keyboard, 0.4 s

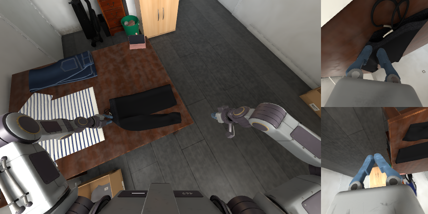R 291 549 167, -12 94 32, -94 0 -33, 0. L -322 661 173, 38 85 37, 23 -48 85, 12. Base. Head 0 69. Camera 1324, 0 93 36, 100 0 0

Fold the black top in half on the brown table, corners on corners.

L> d2 f1 w19 k18 q15 l1 z21
